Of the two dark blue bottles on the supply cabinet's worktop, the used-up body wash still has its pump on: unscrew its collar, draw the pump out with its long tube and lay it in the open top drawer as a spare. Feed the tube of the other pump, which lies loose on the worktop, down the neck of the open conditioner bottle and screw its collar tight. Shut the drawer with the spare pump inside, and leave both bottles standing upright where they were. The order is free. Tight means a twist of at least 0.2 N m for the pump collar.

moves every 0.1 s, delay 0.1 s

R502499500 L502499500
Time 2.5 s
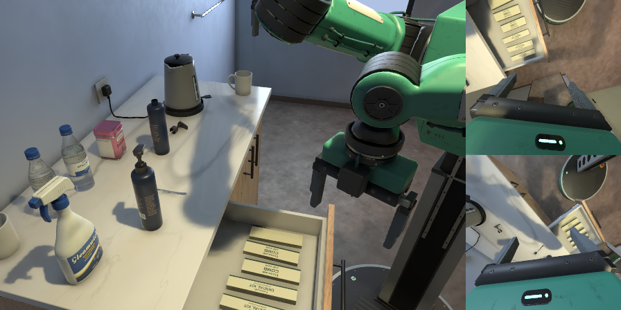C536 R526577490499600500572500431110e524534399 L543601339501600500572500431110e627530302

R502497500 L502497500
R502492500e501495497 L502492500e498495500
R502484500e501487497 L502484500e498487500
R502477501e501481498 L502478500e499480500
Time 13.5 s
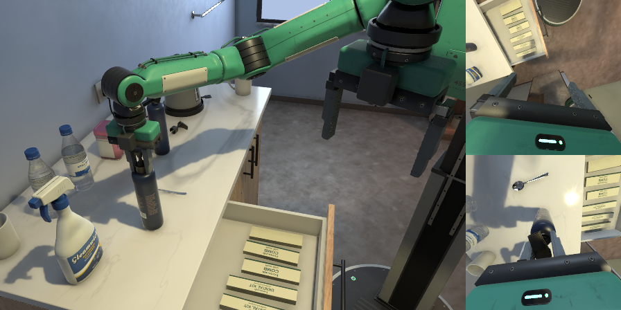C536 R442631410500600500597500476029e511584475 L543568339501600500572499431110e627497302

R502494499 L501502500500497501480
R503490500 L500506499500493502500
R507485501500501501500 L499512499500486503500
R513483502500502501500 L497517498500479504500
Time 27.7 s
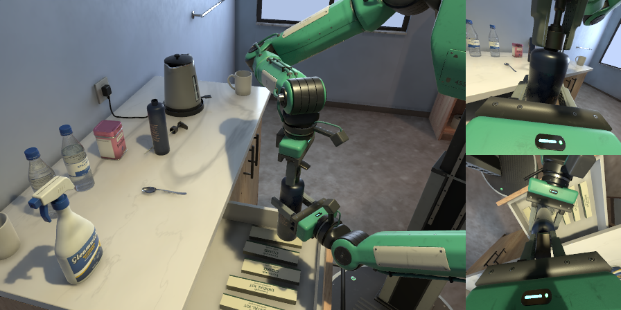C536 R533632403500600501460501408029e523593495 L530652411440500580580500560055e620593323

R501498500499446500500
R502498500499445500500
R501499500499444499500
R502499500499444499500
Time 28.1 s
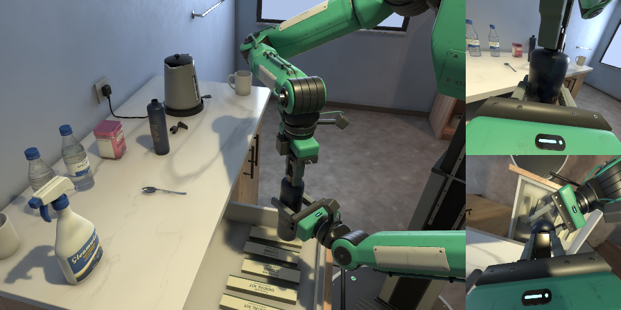C536 R533632403500600500536500407029e519587495 L530652412440500580580500560055e620593323

R501499500499445499500
R502498500500445500500
R502498500500445500500
R501499500500445499500
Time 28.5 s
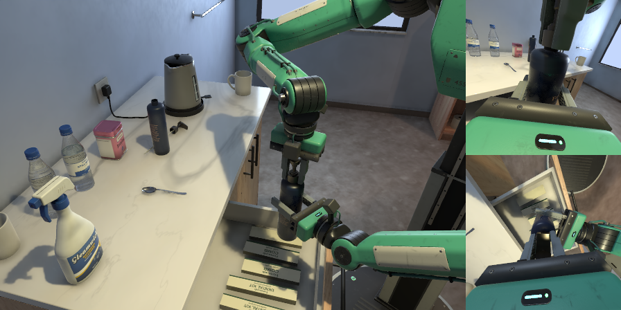C536 R533632403499600500592500461029e516582495 L530651412440500580580499560055e620593323

R501499500500445499500e492487498
R501499500500445499500
R501498500500445500500
R501498500500445500500
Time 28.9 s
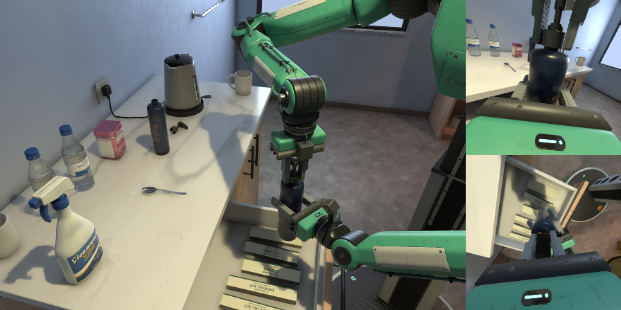C536 R533632403500600499592500539029e513577495 L530652412440500580580499560055e620593323

R502499500500445500500
R502499500500445500500
R501499500500445500500
R501499500500445500500
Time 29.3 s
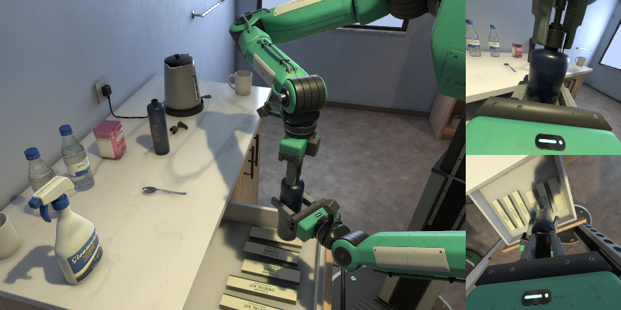C536 R534632403500600499537501593029e512574494 L530651411440499580580499560055e620593323

R501499500500445500500
R501499500500445500500
R501499500500445500500
R501498500500445501500
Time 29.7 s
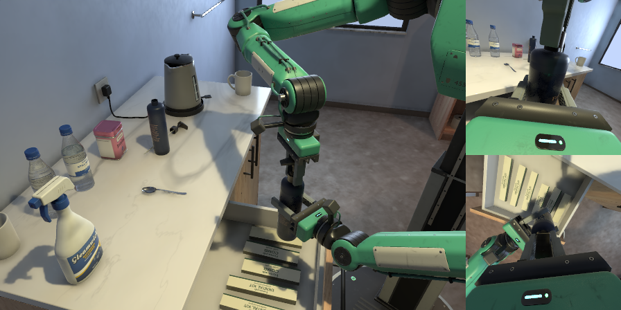C536 R534632403501600499459501591029e511571494 L530652411440499580580499560055e620593323

R501497500500449501500
R501495500500455500500
R500494499500466500500
R501495499500477500500
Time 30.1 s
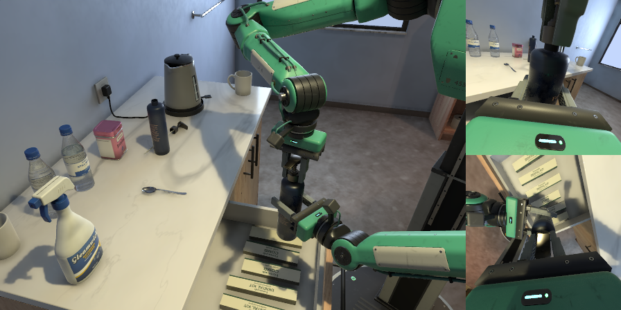C536 R533631403500600500410500544029e509569493 L530651412440500580580500560055e620593323

R502497500499488501500
R502498500
R502498500500500500500
hold
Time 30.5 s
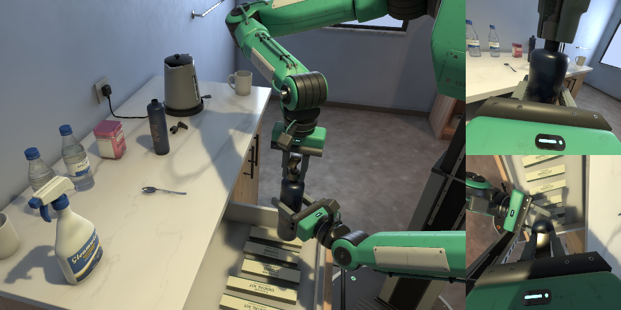C536 R533630403499600500404500530029e509568493 L530651411440500580580500560055e620593322

hold
R501494500
R501487500
R502476500
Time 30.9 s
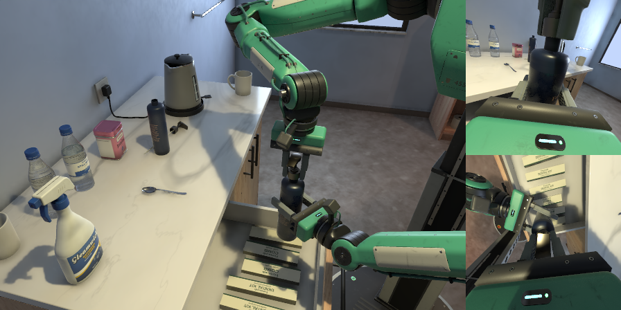C536 R533629403500600500405500530029e509567493 L530652411440500580580500560055e620593322

R502467500
R501458499
R502452499e493481496
R502450499e493482495
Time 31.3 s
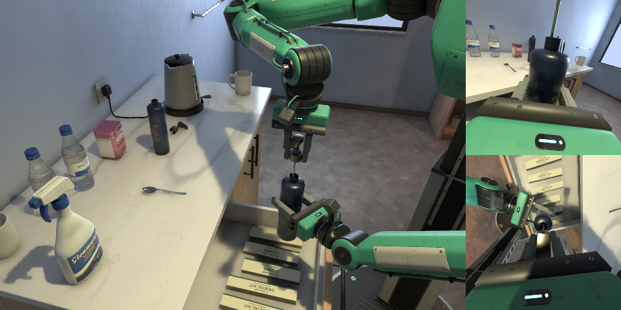C536 R533614403500600500405500530029e508563493 L530652412440500580580500560055e620593322

R502450499
R502450500
R502450500
R501452501500501500500
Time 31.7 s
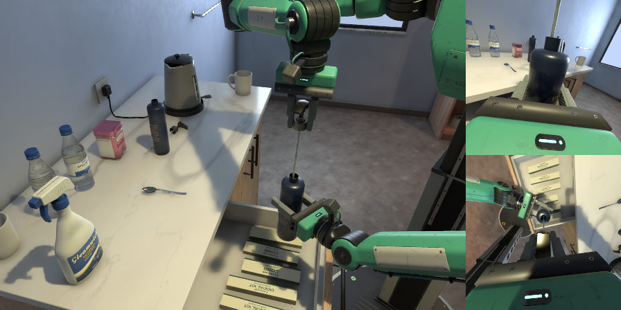C536 R533593403499600500405499530029e505556490 L530652412440500580580500560054e620593322

R499457505500504500500
R494468516500511500500
R488480527500518500500
R485496532500522501500
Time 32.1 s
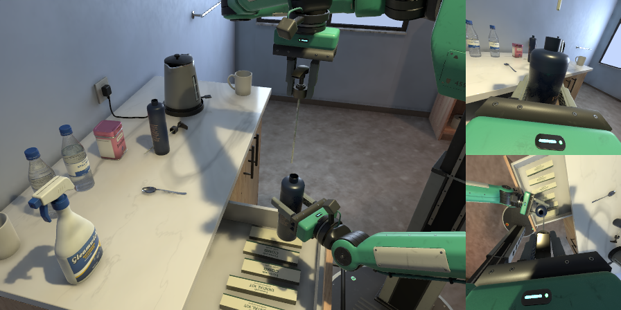C536 R531578407499600500408500540029e504550491 L530652411440500580580500560054e620593322

R485510530500523502500
R488525520499518504500
R492537509499513505500
R495546499499509506500
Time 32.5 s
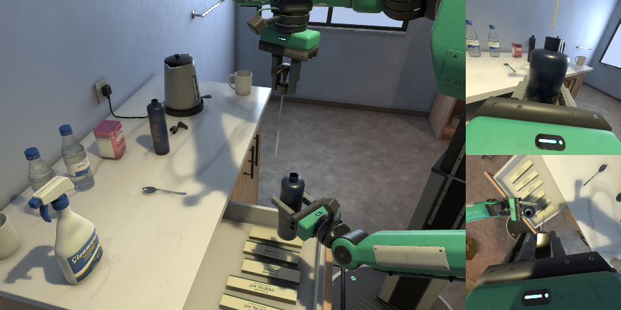C536 R525584418496600499424498565029e512545508 L530651412440500580580500560054e620593322

R497551494498507507500
R498553494498506508500
R498553495497506508500
R498553497496506509500
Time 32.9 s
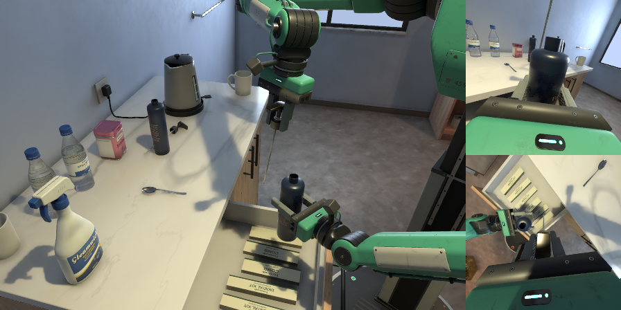C536 R523606415487599497432493573029e513549509 L530652411440500580580500560054e621593322

R497552500495506510500
R496551504494506511500
R495551507493506512500e504510502
R495550511492507514500e505511504
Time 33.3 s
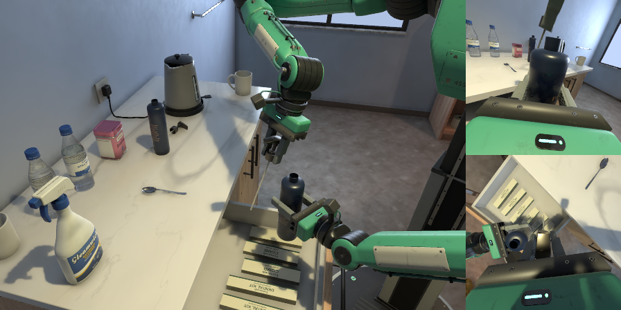C536 R520629416473596492440490579029e514556509 L530652412440500580580500560054e620593322

R494549514491508515500
R494548518489508516500
R493546519488507517500
R493545519487507517500
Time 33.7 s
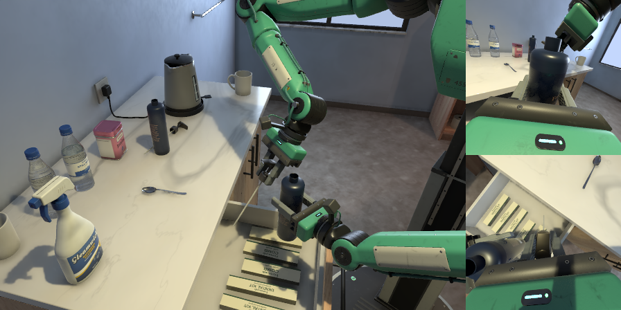C536 R518650422452586483451491587029e517562511 L530652411440500580580500560054e620593322

R493544518487506515500
R492541515489505513500
R489537510491504511500
R487532504494503507500
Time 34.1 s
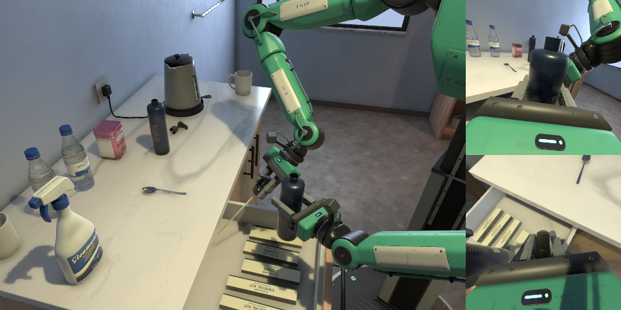C536 R514668428434571474461497592029e521572512 L530652412440500580580500560054e620593322

R485528500497501504500
R485522496499501502500
R487517495
R491511496
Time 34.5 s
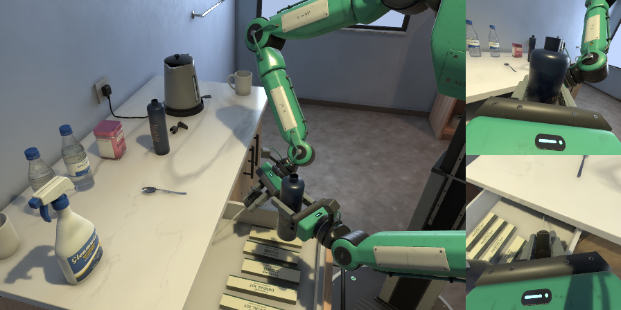C536 R507680427430566472463500593029e523580509 L530652411440500580580500560054e620593322

R495506498
R498502499
hold
hold
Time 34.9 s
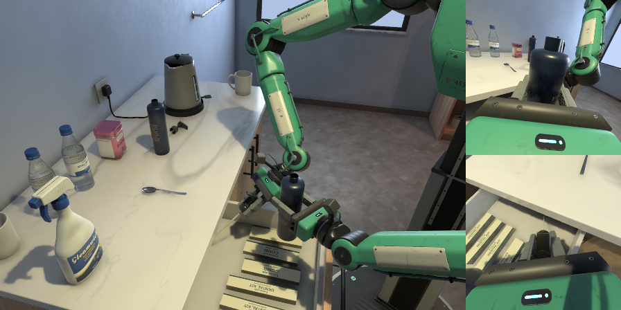C536 R505683427430566472463499593029e524582507 L530652412440500580580500560054e620593322

hold
R501501499499500500509
R500505498
R498512496500500500500
R496517494501500499500
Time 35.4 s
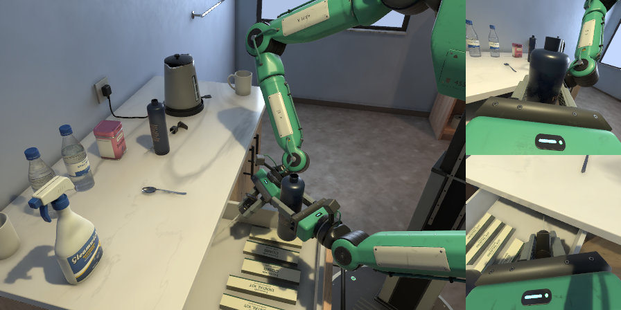C536 R504685426430566472463500593029e524583507 L530652412440500580580500560054e620593322

R494522493
R494525493500500499509
R493527493500500498500
R492525493e501515483
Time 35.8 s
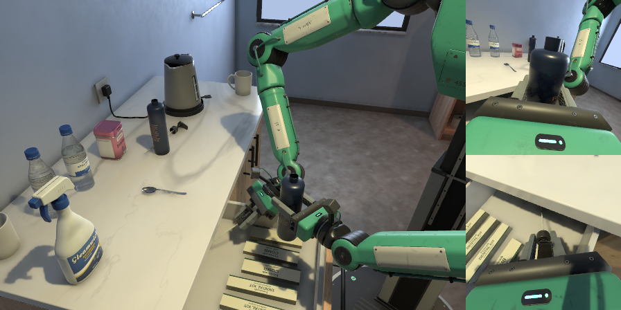C536 R501695423431567472463500593030e525589502 L530652411440500580580500560054e620593322

R490523492501500499500
R489521492501500499500
R487519493
R485516494500500499500
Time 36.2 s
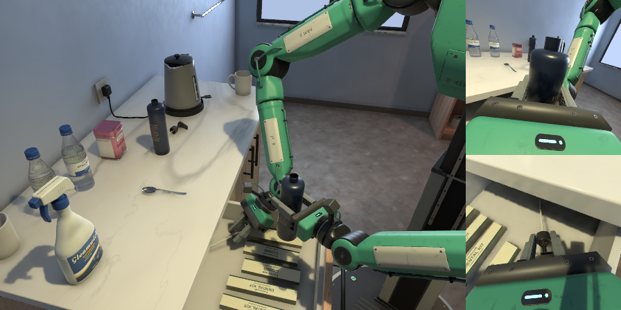C536 R496705419432568473463500593030e526596496 L530652411440500580580500560054e620593322

R486514494500500499500
R488512495
R492508496500500499500
R495504498500500499520
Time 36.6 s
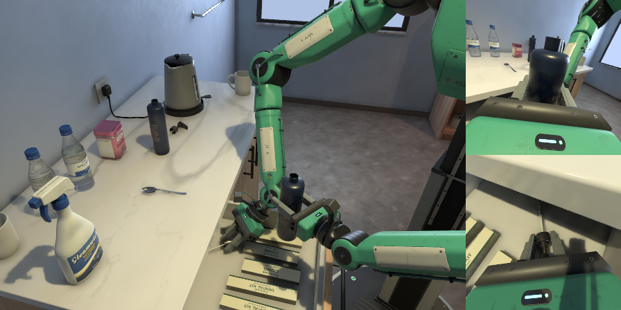C536 R490711417433569473462500593030e527599491 L530652412440500580580500560054e620593322

hold
hold
hold
hold
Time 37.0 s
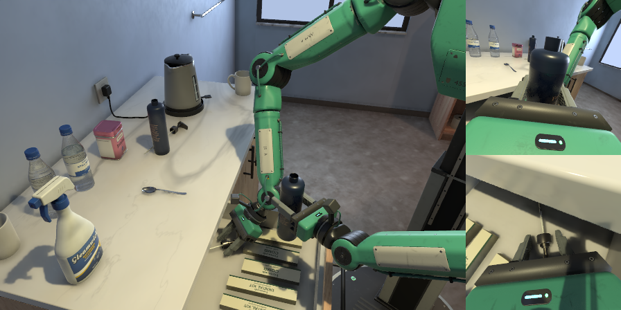C536 R489712416434570473462501593050e527600490 L530652412440500580580500560054e620593322

hold
R503495501
R505491502
R510484503
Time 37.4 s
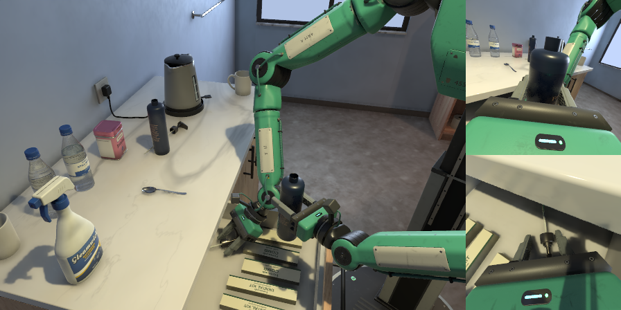C536 R490711416434570473462501593050e526600490 L530652411440500580580500560054e620593323

R514477505
R519472506
R522469507501499500460
R528470508501498500460
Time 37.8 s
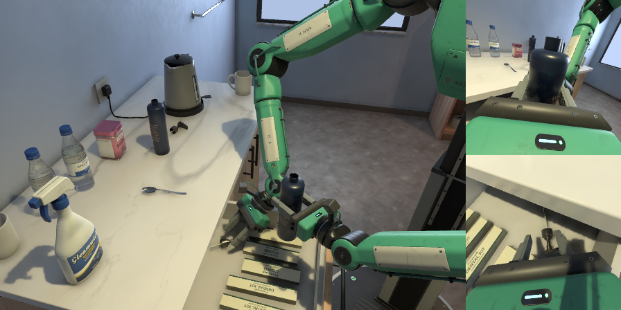C536 R496702419434570473462501593050e525595496 L530652412440500580580500560054e620593323

R533473509501497499460
R540476509501495498476
R545477509501494498500
R549479511501494498500
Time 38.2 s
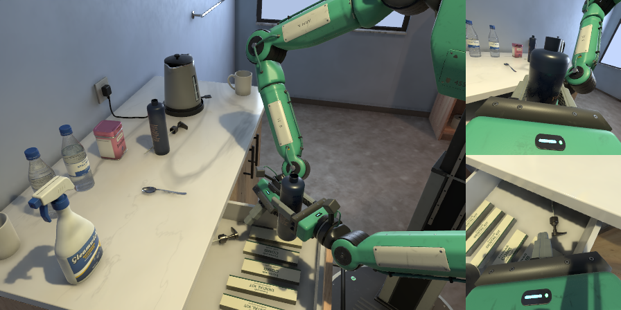C536 R510691423437572470457500590000e524587503 L530652412440500580580500560054e620593323

R550480511502494498500e501491510
R552481511502493498500
R551481510501493498500
R552483509501493498500
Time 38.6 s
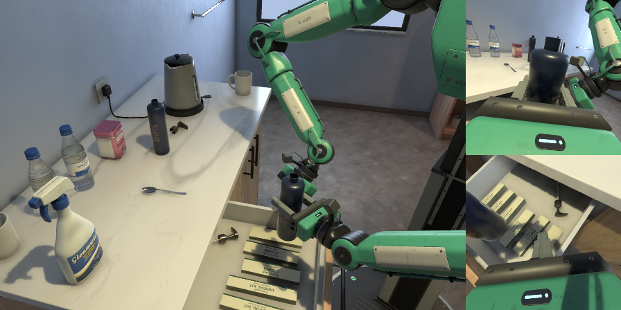C536 R531682428442574466449499586000e525584508 L530652411440500580580500560054e620593323

R552484507501494498500
R553487504501495498500
R553490499501496499500
R553495494500497499500
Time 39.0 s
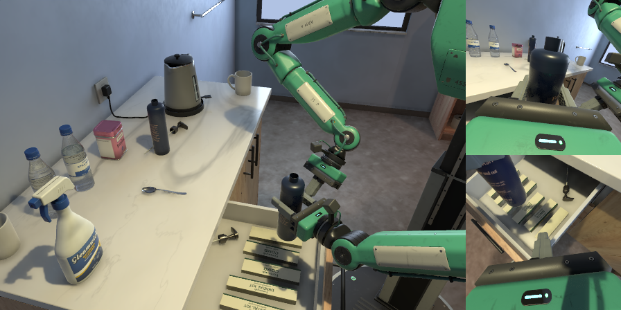C536 R553677430447576463442500582000e528586511 L530652412440500580580500560054e620593323

R553498491e518534487
R550502489
R545507489
R534516492
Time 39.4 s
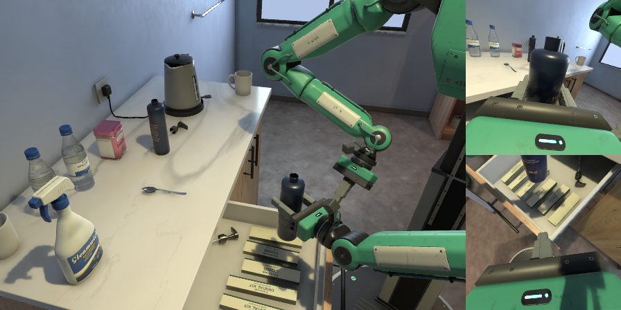C536 R573676426448577462441500581000e536599507 L530652412440500580580500560054e620593323

R522525495
R508533499
R498537502501500500500
R490533504
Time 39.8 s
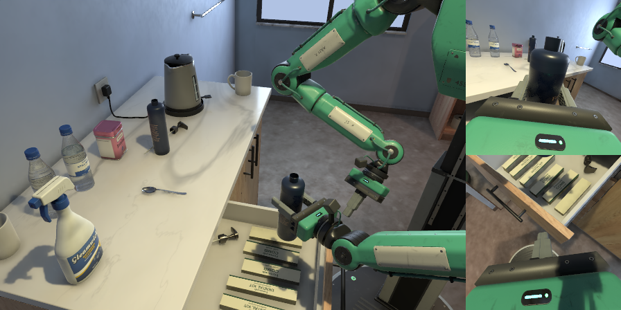C536 R580688425448576462441500581000e544609502 L530651411440500580580500560054e620593323

R485525504
R479514506500501500500
R474506508500502500500
R462504510500506502500e485485504
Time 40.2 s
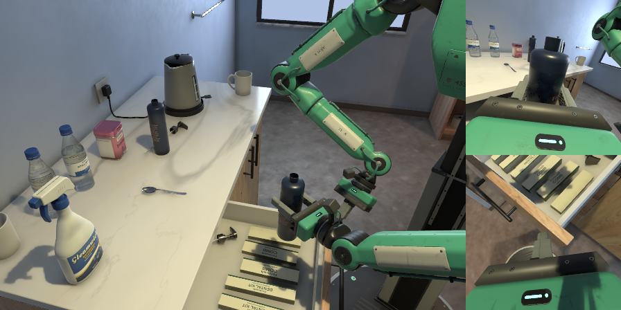C536 R574697426448576462442500581000e544609502 L530651411440500580580500560054e620593323

R454503512501511503500e486486503
R447503513501515504500e488488503
R446502513500517505500e490490503
R445501514500518506500
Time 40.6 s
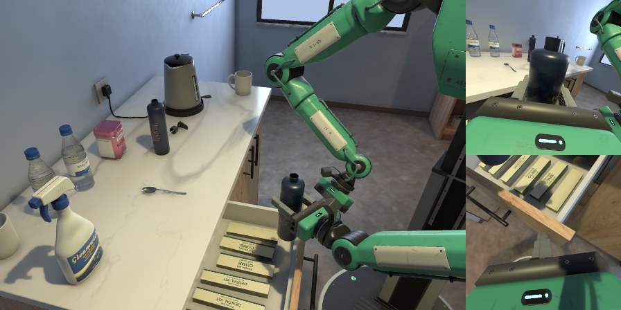C536 R555698431440575472455498589000e538604503 L530652412440500580580500560054e620593323

R446501514500518506500
R447501514499517507500
R447501514499517507500
R447500514499517508500
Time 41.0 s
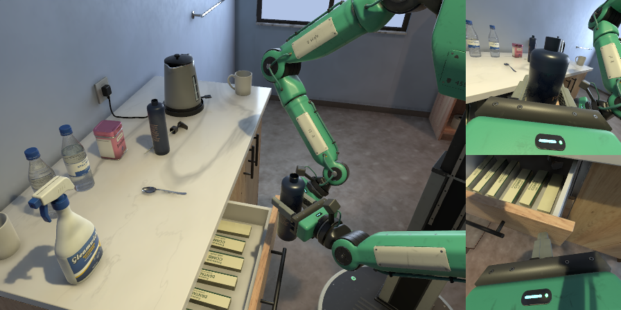C536 R533699436428568488480496598000e536601504 L530651411440500580580500560054e620593323

R448500514498516508500
R450500514498515508500
R451500513498515508500
R456500512498512507500e495500492
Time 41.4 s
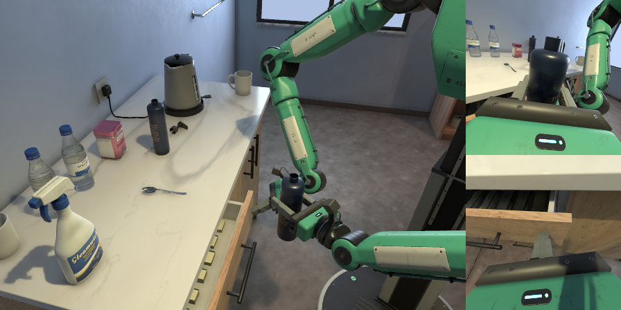C536 R510700442420560504503497600000e534600503 L530652411440500580580500560054e620593323

R463500510498508506500e494499493
R470500508499505504500
R475500507
R480499506
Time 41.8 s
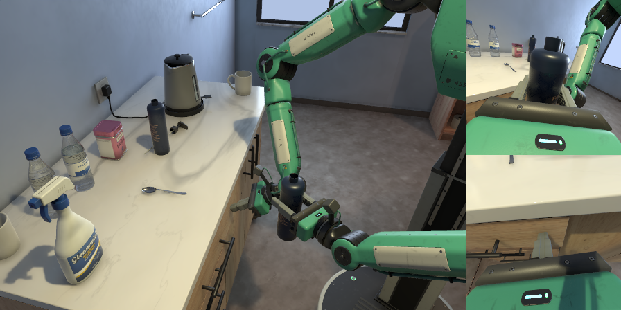C536 R495700446417555512515500599000e532600501 L530652412440500580580500560054e620593323

R483499505
R489499503
R495499501
R499498500
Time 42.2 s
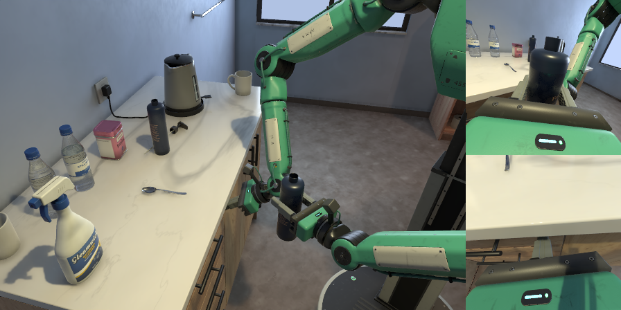C536 R488701448417555512515500599000e531598501 L530652412440500580580500560054e620593322

hold
hold
hold
R507498499500500500540
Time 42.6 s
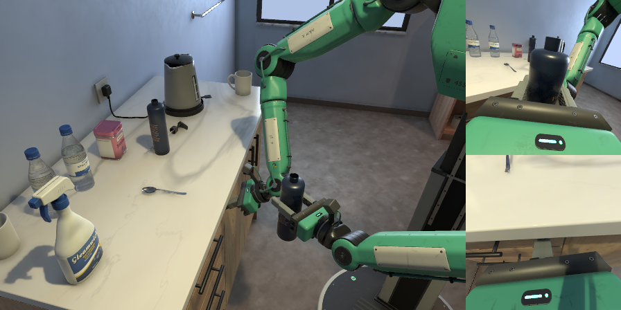C536 R488700448417555512515500599000e531598501 L530651411440500580580500560054e620593322

R513496497500500500540
R524494494500500500540
R531490491499500499529
R535484488497501497500
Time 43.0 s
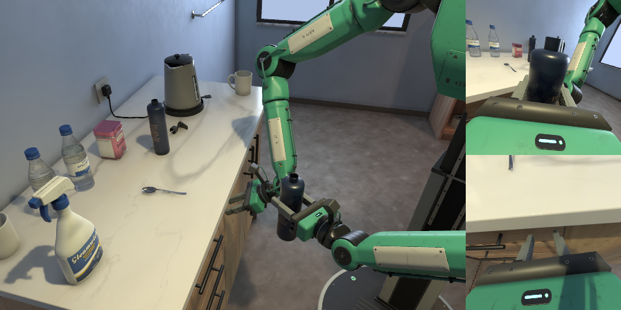C536 R495699446418555512515500599049e531598502 L530652412440500580580500560054e620593322

R532477487495502494500
R527470486492503491500
R523463485489504488500
R521457484487506485500
